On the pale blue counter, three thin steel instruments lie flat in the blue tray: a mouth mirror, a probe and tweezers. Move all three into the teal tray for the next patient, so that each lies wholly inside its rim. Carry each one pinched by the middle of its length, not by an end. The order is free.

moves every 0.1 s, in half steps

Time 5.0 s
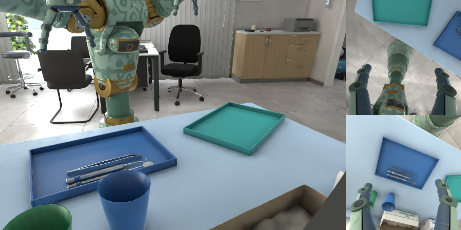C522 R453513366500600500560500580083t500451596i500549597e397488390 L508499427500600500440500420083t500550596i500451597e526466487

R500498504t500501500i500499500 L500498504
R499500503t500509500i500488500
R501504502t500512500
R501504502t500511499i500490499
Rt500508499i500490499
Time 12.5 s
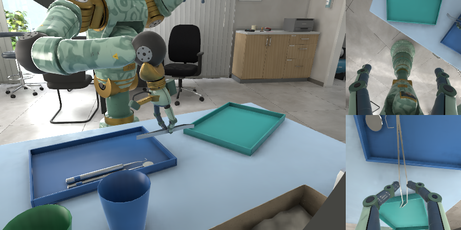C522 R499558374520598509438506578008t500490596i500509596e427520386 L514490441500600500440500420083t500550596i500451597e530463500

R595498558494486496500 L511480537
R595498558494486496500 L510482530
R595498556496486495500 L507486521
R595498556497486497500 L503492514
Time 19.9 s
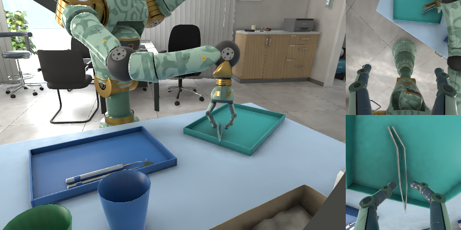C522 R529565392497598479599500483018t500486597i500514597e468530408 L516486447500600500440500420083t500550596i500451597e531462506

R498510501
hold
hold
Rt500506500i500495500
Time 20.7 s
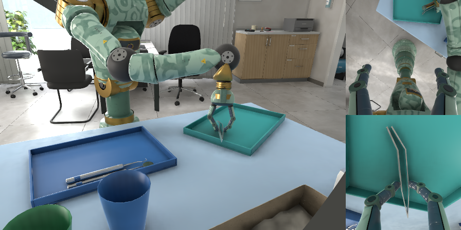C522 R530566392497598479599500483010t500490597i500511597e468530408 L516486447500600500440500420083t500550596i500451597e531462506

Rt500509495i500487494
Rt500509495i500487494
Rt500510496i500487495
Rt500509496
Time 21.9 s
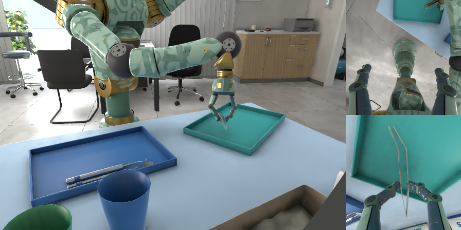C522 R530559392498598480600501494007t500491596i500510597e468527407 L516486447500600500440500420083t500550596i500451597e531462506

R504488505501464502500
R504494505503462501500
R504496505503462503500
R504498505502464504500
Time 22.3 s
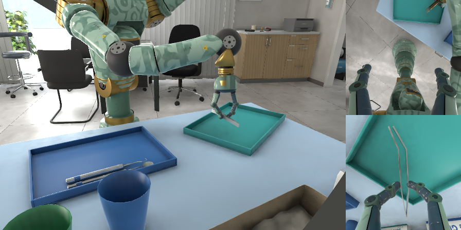C522 R532558393502598481598502519007t500491596i500510597e468526406 L516486447500600500440500420083t500550596i500451597e531462506

R506498504501464502500
R505498502501462502500
R503498503501462502500
R504500505499464503500
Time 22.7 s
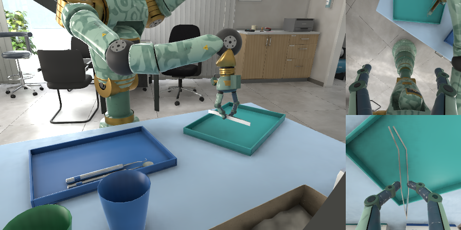C522 R533558393505598483589504546007t500491596i500510597e468525405 L516486447500600500440500420083t500550596i500451597e531462506

R504500505499464503500
R504498505501462502500
R503498503502464504500
R506498504499464503500
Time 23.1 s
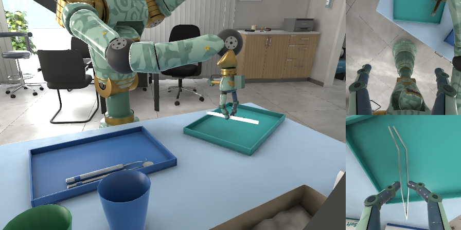C522 R535558394507599485571506571007t500491596i500510597e469524405 L516486447500600500440500420083t500550596i500451597e531462506

R507498506499462503500
R504498505499462503500
R504498505499464503500
R503500503499464503500
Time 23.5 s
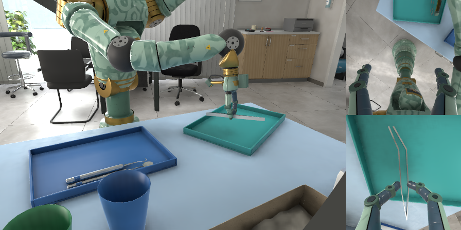C522 R537558395510599486548508588007t500491596i500510597e469523405 L516486447500600500440500420083t500550596i500451597e531462506

R505500502499464503500
R506498504499462503500
R504498505499462503500
R504498505498464501500
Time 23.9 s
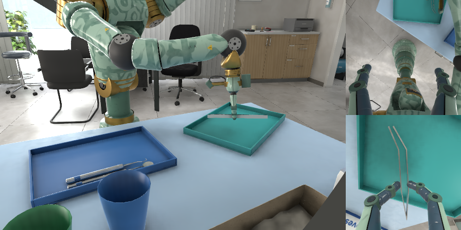C522 R538559395511599488521509597007t500491596i500510597e470522406 L516486447500600500440500420083t500550596i500451597e531462506

R504498505498464501500
R504498505498462501500
R506498504499462503500
R506498504496464502500
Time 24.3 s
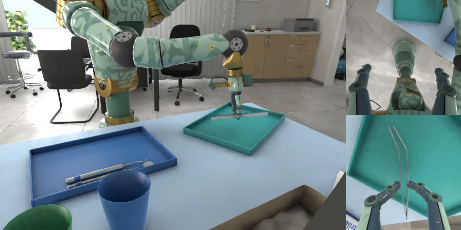C522 R540559396513599491493510599007t500491596i500510597e471521406 L516486447500600500440500420083t500550596i500451597e531462506

R504498505496464502500
R504498505498464501500
R504500505498464501500
R504500505498462501500
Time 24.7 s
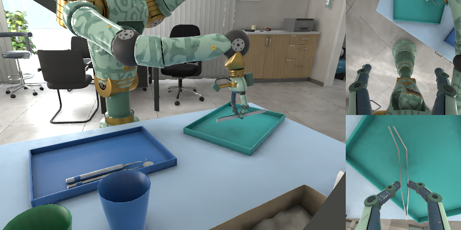C522 R542559397515599493466512593007t500491596i500510597e472520407 L516486447500600500440500420083t500550596i500451597e531462506

R504498505496462502500
R504498505496464500500
R504498505497464499500
R505498502497462499500
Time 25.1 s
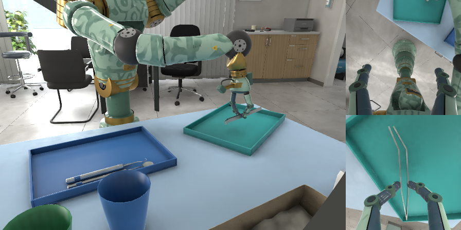C522 R544559397516599495441514580007t500491596i500510597e473519407 L516486447500600500440500420083t500550596i500451597e531462506

R505498502497464499500
R504498505498468501500
R502498504498472501500
R499498503497478499500
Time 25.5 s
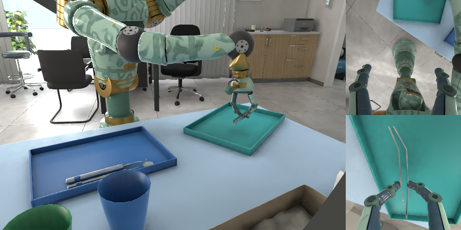C522 R545559398517598497425515564007t500491596i500510596e475518408 L517486447500600500440500420083t500550596i500451597e531462506

R499498503499486498500
R497498503500494500500
R497498503
hold
hold
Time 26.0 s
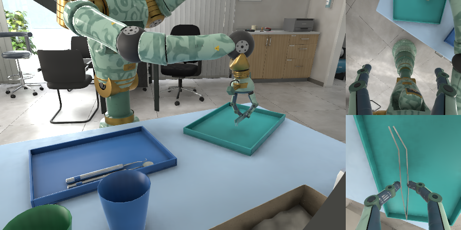C522 R545559398518598498422515560007t500491596i500510596e475518408 L517486447500600500440500420083t500550596i500451597e531462506

R493510499
R491522495
R490528491
R490530491
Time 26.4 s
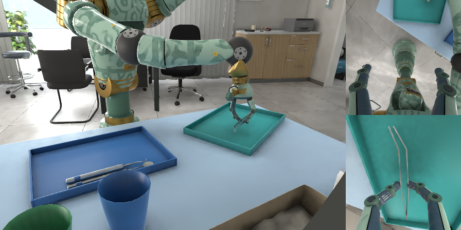C522 R545563397517598498422515560007t500491596i500510596e474519409 L516486447500600500440500420083t500550596i500451597e531462506

R491524495
R493516499t500507497i500490496
R496508502t500502499i500497499
Rt500499500i500501500
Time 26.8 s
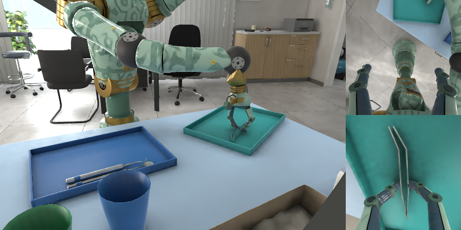C522 R544568395517598498422515561008t500491596i500510597e474521409 L516486447500600500440500420083t500550596i500451597e531462506

Rt500497500i500503500
R496498502t500496500i500505500
hold
hold
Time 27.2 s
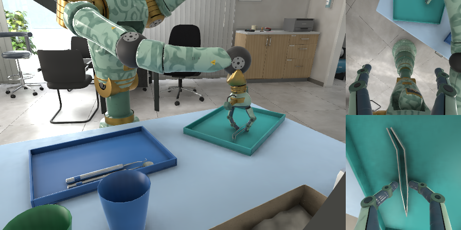C522 R544568395517598498422515561016t500486597i500513596e474521409 L517486447500600500440500420083t500550596i500451597e531462506

Ri500503501
Ri500503501
hold
Ri500503501
Ri500504501
R496496502
hold
Ri500503501
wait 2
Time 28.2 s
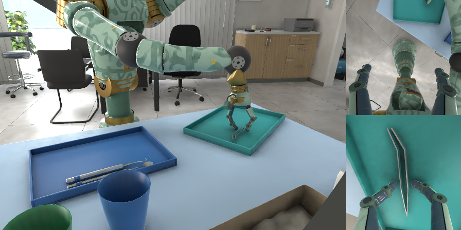C522 R544567395517598498422515561019t500486597i500516597e474521409 L516486447500600500440500420083t500550596i500451597e531462506

R494482502
R492466501i500501500
R477454492500502500500t500499500i500498500
R459452478501506502500e468484459
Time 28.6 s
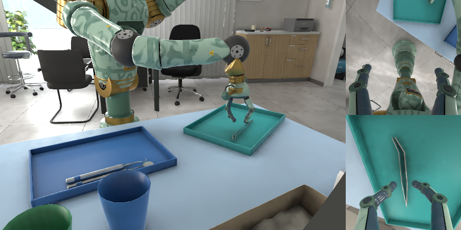C522 R541560394517598497423515561020t500486597i500516597e472520406 L517486447500600500440500420083t500550596i500451597e531462506

R433468463502510504500
R413488452500512506500
R405498448500514506500
R404498446502514506500
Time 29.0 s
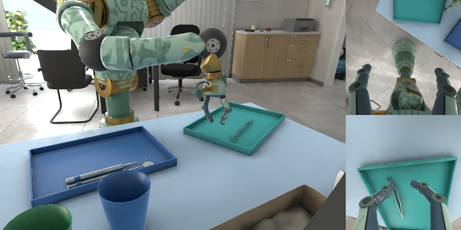C522 R523558383513599496428512569019t500485597i500515597e457520394 L516486447500600500440500420083t500550596i500451597e531462506

R404498446502514506500
R404498446502514506500
R404500446503514507500
R407498448503514507500
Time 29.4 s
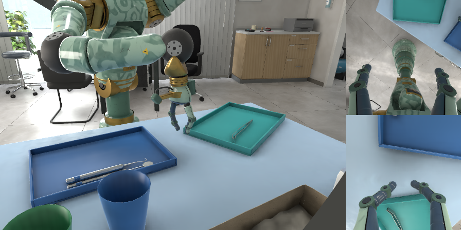C522 R502558371508600497436507576019t500485597i500515597e439520388 L516486447500600500440500420083t500550596i500451597e531462506

R407498448502514506500
R407498448502514506500
R405500448502514506500
R407500448502514506500
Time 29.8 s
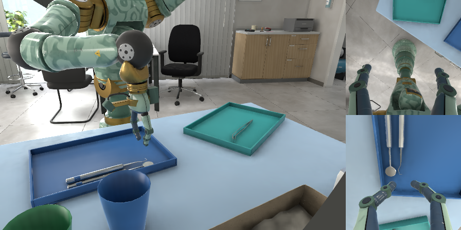C522 R482558359504600499444503583019t500485597i500515597e424518386 L516486447500600500440500420083t500550596i500451597e531462505

R415502451502512506500
R424504458502510504500
R442502470502508504500
R460500482502506504500
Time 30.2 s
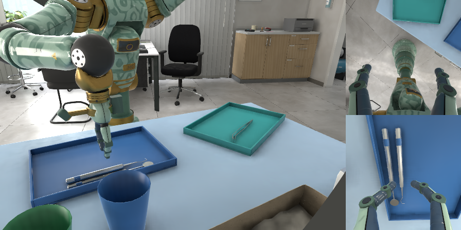C522 R467559350500600500450500587019t500485597i500515597e414515386 L516486447500600500440500420083t500550596i500451597e531462505

R480500493
hold
R499498503
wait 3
R502498504
hold
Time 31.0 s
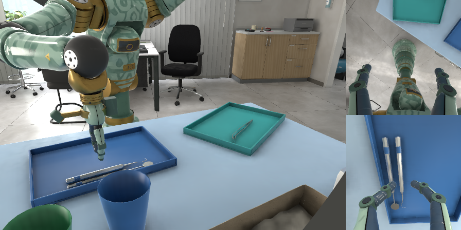C522 R466559350500600500450500587019t500485597i500515597e413515386 L516486447500600500440500420083t500550596i500451597e531462505

R502496504
hold
hold
hold
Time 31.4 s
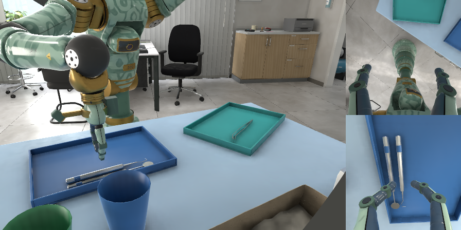C522 R466559350500600500451500587019t500485597i500515597e414515386 L516486447500600500440500420083t500550596i500451597e531462505

R502512504
R504526505498502501500
R505528507
R504526505
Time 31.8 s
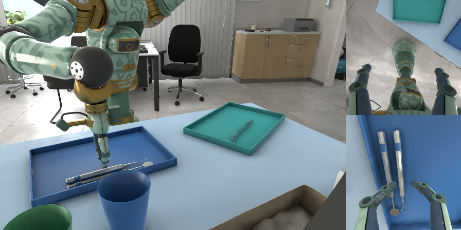C522 R467564350500600500451500587019t500485597i500515597e414516386 L516486447500600500440500420083t500550596i500451597e531462505

R502522504
R500518504
R498514505
R498508505
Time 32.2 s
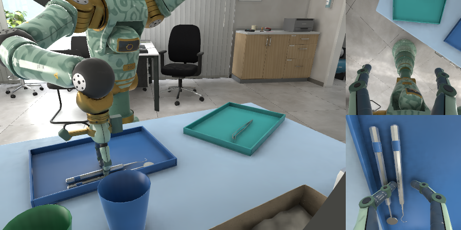C522 R467568350500600500451500587019t500485597i500515597e415518386 L516486447500600500440500420083t500550596i500451597e531462505

hold
hold
Rt500506500i500495500
hold
Rt500506500
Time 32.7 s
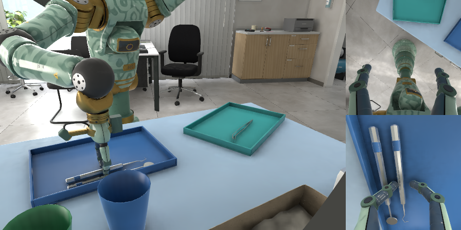C522 R467568350500600500451500587013t500488597i500512597e415518386 L516486447500600500440500420083t500550596i500451597e531462505

Rt500506500i500495500
Rt500506500i500495500
Rt500506500i500495500
R498504505500500500500t500503498i500496498
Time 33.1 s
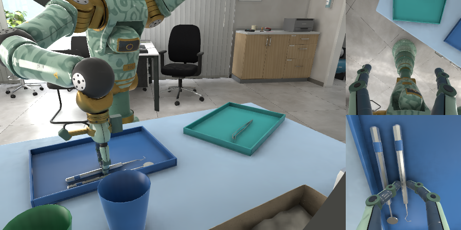C522 R467568350500600499451501587006t500492598i500509598e415518386 L516486447500600500440500420083t500550596i500451597e531462505

Rt500507496i500490495
Rt500510495i500487493
Ri500488494
Rt500509496
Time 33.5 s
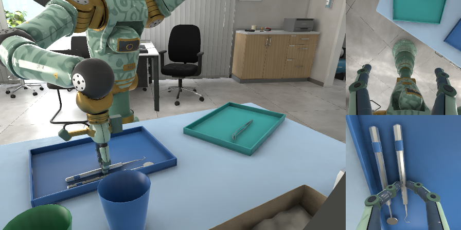C522 R467568350500600499451501587004t500492596i500507596e415518386 L516486447500600500440500420083t500550596i500451597e531462505

hold
hold
R500486504
R500468506
R512450514500498500500
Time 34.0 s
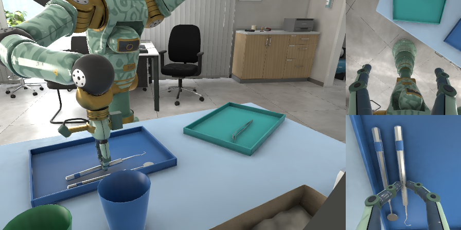C522 R467565350500600499451500587004t500493596i500507596e414517386 L516486447500600500440500420083t500550596i500451597e531462505

R530446526500494500500
R555464544500490500500e534494494
R576486557500488500500
R585496564500486500500
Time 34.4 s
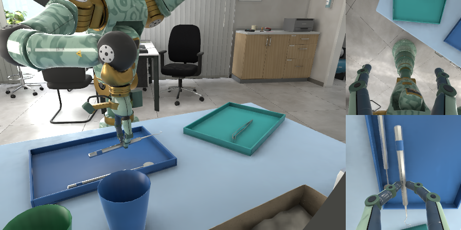C522 R478558359500600499446501584004t500493596i500507596e420516385 L516486447500600500440500420083t500550596i500451597e531462506

R587498568500486500500
R586498566500486500500
R584498567500486500500
R584496567500486500500
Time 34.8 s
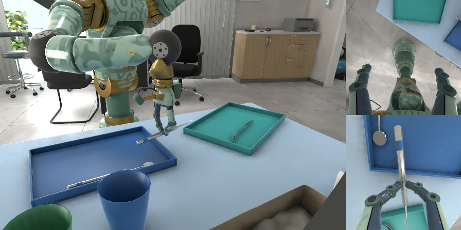C522 R497558373500600500437500578004t500493596i500507596e435520387 L516486447500600500440500420083t500550596i500451597e531462505

R584498567500486500500
R585498564500486500500
R585498564500486500500
R583500565500486500500
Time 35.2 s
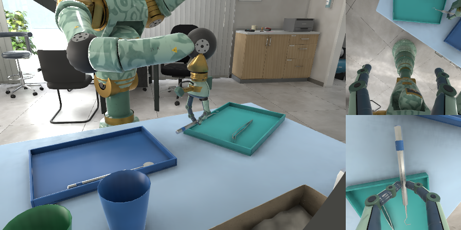C522 R514558385500600500430500571004t500493596i500507596e453520393 L516486447500600500440500420083t500550596i500451597e531462506

R581500566502486499500
R575502560499486498500
R567504552499488498500
R549504540500492500500
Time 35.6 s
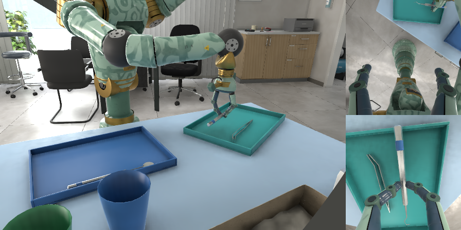C522 R533559399500600500422500563004t500493596i500507596e470519403 L516486447500600500440500420083t500550596i500451597e531462506

R533502527500494500500
R514500514
hold
R496498502
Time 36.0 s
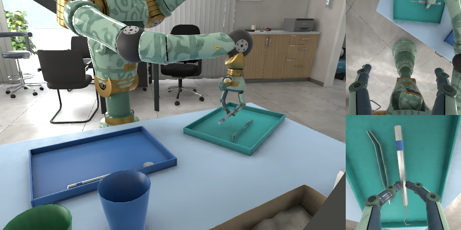C522 R538559402500600500421500561004t500493596i500507596e474518408 L517486447500600500440500420083t500550596i500451597e531462506

hold
hold
hold
R494498500
hold
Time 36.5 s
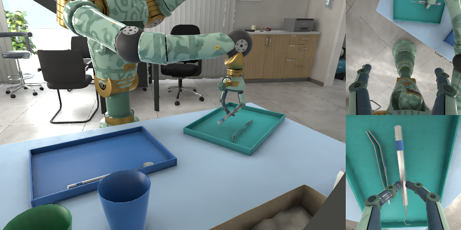C522 R538560402500600500421500561004t500493596i500507596e474518408 L517486447500600500440500420083t500550596i500451597e531462506

hold
hold
R495508498
R496520495
R496528495
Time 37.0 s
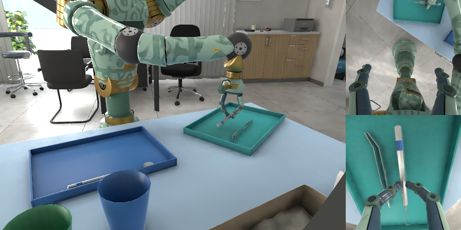C522 R537562402500600500421500561004t500493596i500507596e474519408 L516486447500600500440500420083t500550596i500451597e531462506

R496530495
R497522497
R496514500t500506497i500491496
Rt500502499i500497499
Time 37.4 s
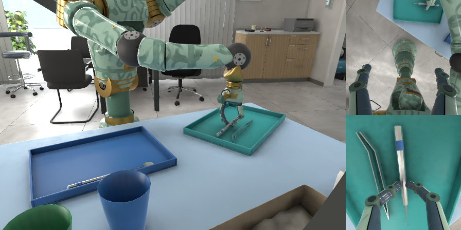C522 R537567401500600500421500561004t500492596i500507596e474520409 L517486447500600500440500420083t500550596i500451597e531462506

R496502502t500499500i500501500
Rt500497500i500503500
Rt500495500i500505500
Rt500495500i500505500
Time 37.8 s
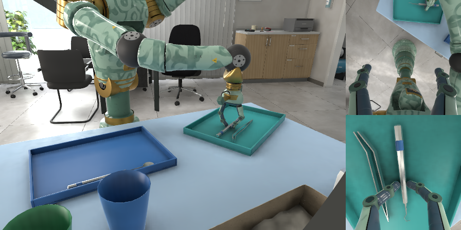C522 R537568401500600500421500561010t500489596i500510597e474521409 L516486447500600500440500420083t500550596i500451597e531462506

hold
hold
hold
hold
R496482502
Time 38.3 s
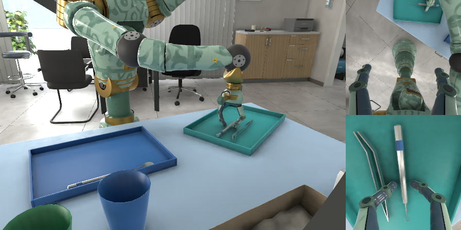C522 R537568401500600500421500561017t500486596i500514597e474521409 L516486447500600500440500420083t500550596i500451597e531462506

R494466500t500494500i500506500
R482452492500502500500t500482500i500518500
R467446479500506500500t500481500i500519500
R444464463500510500500
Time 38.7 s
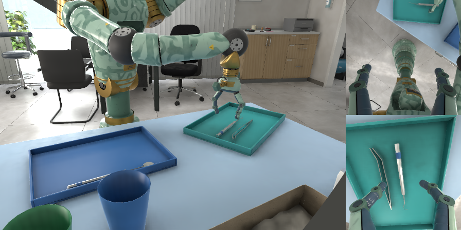C522 R533558397500600500423500563050t500468597i500530597e471518404 L517486447500600500440500420083t500550596i500451597e531462506

R422488448500512500500e431504444
R413498441500514500500
R412498439500514500500
R413498441500514500500
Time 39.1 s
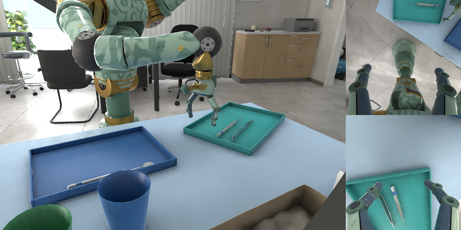C522 R517557386500600500428500570057t500465596i500534597e454520393 L516486447500600500440500420083t500550596i500451597e531462506

R413498441500514500500
R413498441500514500500
R413500441500514500500
R415498440500514500500
